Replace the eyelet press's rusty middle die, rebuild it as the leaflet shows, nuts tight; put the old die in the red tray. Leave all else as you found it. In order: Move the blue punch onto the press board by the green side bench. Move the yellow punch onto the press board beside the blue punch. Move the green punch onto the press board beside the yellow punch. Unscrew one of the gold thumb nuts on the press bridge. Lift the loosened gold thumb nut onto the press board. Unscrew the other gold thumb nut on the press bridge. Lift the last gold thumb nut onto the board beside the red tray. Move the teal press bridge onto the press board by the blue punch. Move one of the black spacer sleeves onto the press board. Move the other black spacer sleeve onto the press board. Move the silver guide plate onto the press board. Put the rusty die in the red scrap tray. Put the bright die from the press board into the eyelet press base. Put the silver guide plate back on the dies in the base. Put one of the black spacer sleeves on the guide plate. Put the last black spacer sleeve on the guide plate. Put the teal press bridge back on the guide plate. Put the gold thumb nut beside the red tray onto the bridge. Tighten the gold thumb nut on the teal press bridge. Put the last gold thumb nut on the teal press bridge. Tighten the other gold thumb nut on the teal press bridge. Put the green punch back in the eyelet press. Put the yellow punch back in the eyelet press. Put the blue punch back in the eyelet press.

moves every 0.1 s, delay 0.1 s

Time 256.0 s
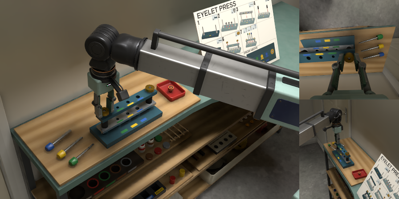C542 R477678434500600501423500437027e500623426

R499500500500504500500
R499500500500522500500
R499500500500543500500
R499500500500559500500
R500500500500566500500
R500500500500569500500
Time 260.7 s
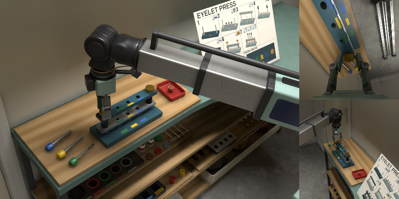C542 R477679434500600500544500410038e500623426

R500500500500431500500
R500500500500431500500
R500500500500430499500
R500500500500430499500
R500500500500430499500
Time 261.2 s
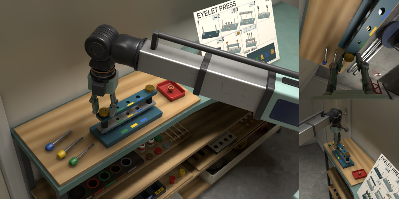C542 R477679434500600501599500486038e500623426

R500500500499431500500
R500500500499431500500
R500500500500430500500
R500500500500430500500
R500500500500430500500
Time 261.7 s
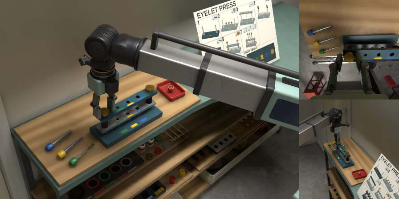C542 R477679434500600500566500575038e500623426

R500500500500431499500
R500500500500431499500
R500500500500431500500
R500500500500430500500
R500500500500430500500
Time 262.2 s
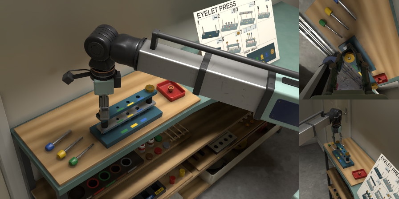C542 R477679434500600500475500597038e500623426

R500500500500430500500
R500500500500430500500
R500500500500431500500
R500500500500431499500
R500500500500431499500
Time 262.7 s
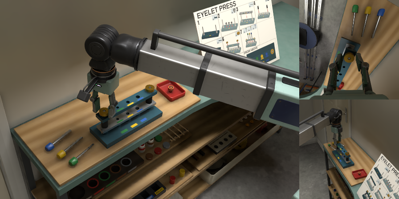C542 R477679434500600500406500533038e500623426

R500500500500430500500
R500500500500430500500
R500500500500442500500
R500500500500463500500
hold
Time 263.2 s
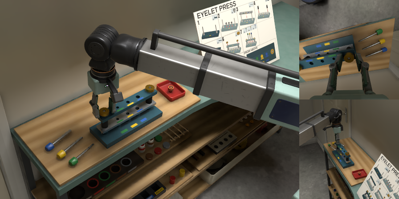C542 R477679434500600501417500445038e500623426

hold
hold
hold
R500500500500500500480
hold
hold
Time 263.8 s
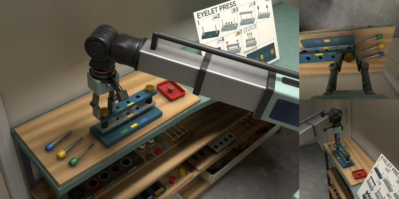C542 R477679434500600500422500437037e500623426

hold
R500500500500504500500
R500500500500522500500
R500500500500543500500
R500500500500558500500
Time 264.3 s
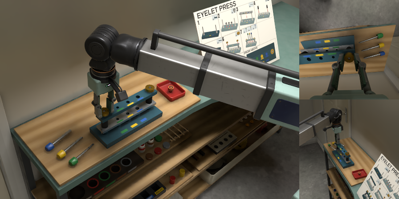C542 R477679434500600501418500442027e500623426

R500500500500566500500
R500500500500568500500
R500500500500569500500
R500500500500569500500
R500500500500570500500
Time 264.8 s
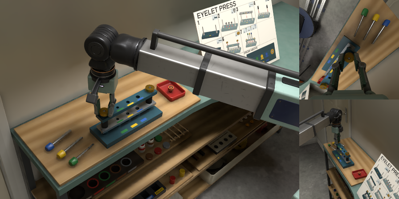C542 R477679434500600500404500527027e500623426

R500500500501570500500
R500500500501570500500
R500500500501570500500
R500501500501570501500
R500501500501569501500
